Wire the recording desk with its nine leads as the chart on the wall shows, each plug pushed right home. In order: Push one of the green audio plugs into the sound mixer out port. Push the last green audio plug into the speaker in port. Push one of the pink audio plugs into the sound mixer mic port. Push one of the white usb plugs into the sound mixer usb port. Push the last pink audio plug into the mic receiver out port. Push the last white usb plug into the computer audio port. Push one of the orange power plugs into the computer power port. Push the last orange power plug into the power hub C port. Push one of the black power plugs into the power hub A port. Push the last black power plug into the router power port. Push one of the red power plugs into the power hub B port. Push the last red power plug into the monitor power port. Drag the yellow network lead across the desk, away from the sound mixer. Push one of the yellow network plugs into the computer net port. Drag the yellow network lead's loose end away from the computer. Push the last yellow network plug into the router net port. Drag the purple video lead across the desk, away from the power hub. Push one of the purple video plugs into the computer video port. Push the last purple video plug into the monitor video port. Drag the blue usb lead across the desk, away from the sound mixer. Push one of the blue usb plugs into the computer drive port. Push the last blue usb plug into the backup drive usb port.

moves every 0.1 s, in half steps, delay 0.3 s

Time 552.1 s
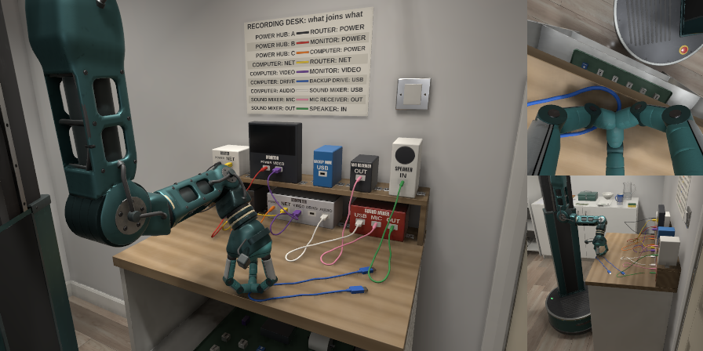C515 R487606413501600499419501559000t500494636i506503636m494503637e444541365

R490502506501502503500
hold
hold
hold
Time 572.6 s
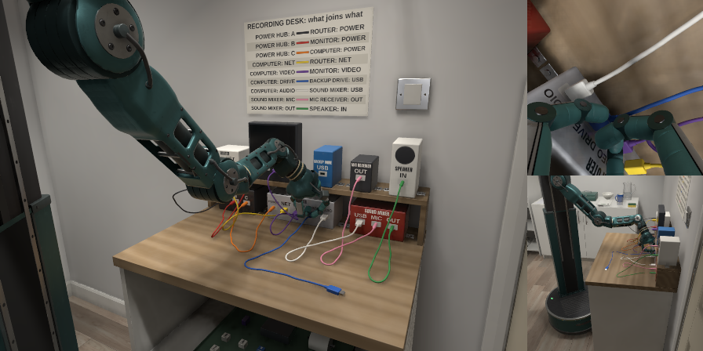C515 R530597489515596523401516499014t500483640i490494621m485509640e472545417

Ri502501501m498501500
R497500501t500498499i503502500m497502499
Rt500496498i508505504m495503499
Rt500493497i521512510m494504498
Rt500496497i521512512m497502498
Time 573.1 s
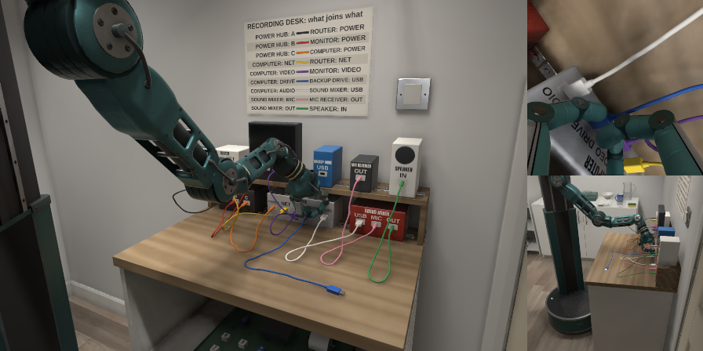C515 R529596489515596523401516499016t500480640i491495621m484509640e472545417

Rt500501498i517510510m501500498
Ri510506506
Rt500503500
Ri505503502
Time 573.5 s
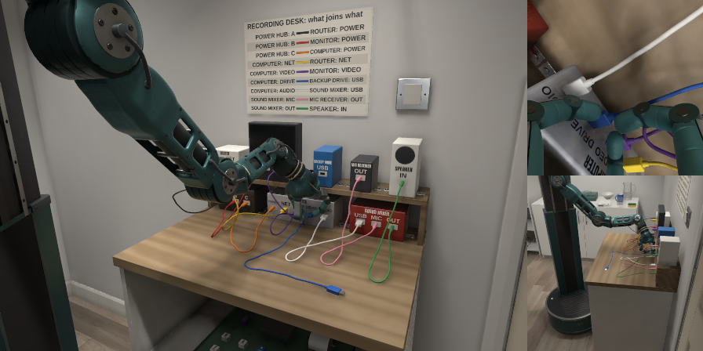C515 R529596489515596523401516499025t500475637i512507633m479512637e472545417

R498494496i504502502
R497488493
R494486487i502501502
R489486479i500500501
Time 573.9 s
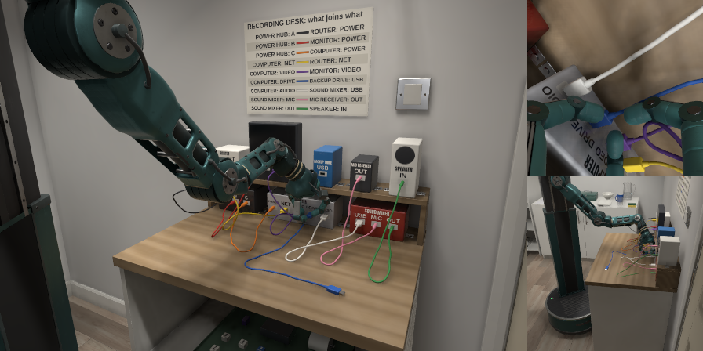C515 R529596489515596523401516499026t500478637i517510635m481511637e472545417

R488490465i499500500
R487494455
R489498444
R492502444
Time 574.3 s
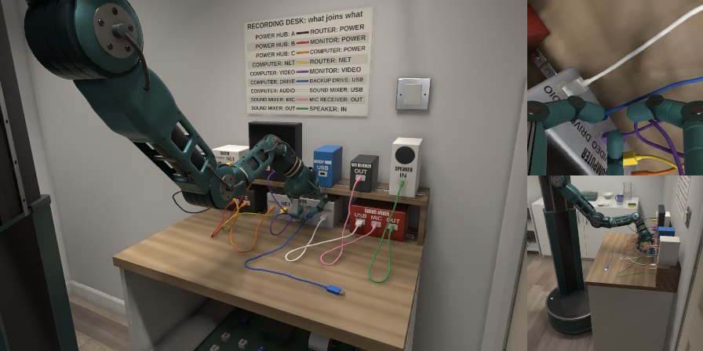C515 R527593485515596523401516499027t500478637i519511637m481511637e470549413

R495502462
R498502485
hold
hold
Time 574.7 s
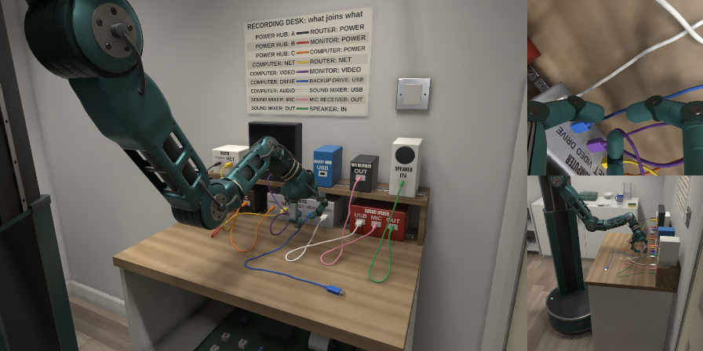C515 R526593475516596523401516499027t500478637i519511637m481511637e468554406

hold
hold
R500496500
R500486500e502486501
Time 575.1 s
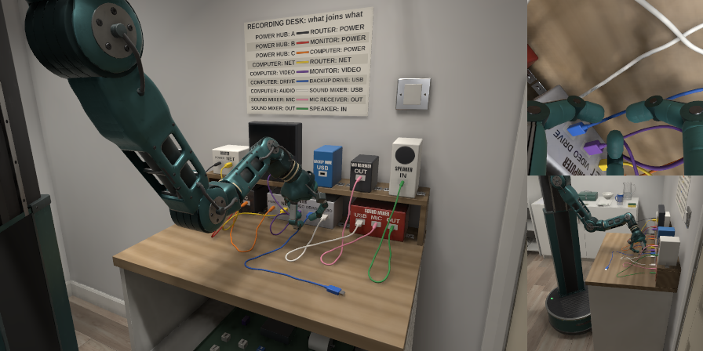C515 R525593475515596523401516499027t500478637i519511637m481511637e467555405

R500472500e500470500
R500458500e500456500
R500448500e502452501
R500440500e502452504
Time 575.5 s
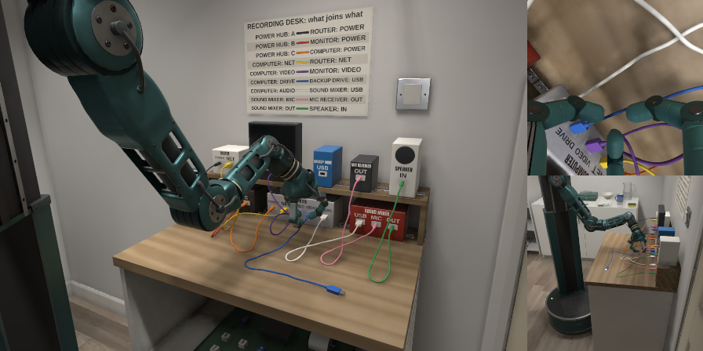C515 R526590475515596523401516499027t500478637i519511637m481511637e467553405

R500446500e501454503
R500456500e500456500
R500460500e500456500
R499456497e500456500
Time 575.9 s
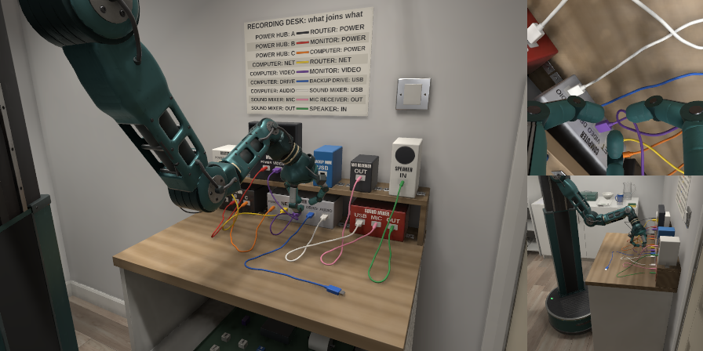C515 R525579475515596523401516499027t500478637i519511637m481511637e468543405

R499454497e500456500
R500454500e500456500
R500458500e502456501
R500458500e500456500
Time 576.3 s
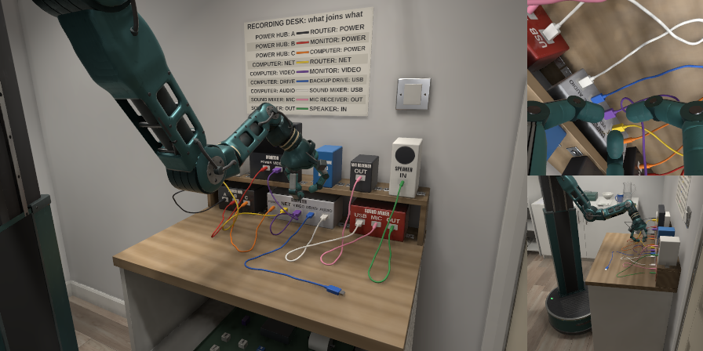C515 R525570474515596523401516499027t500478637i519511637m481511637e467534405

R500466500e498456499
R500478500e498466499
hold
hold
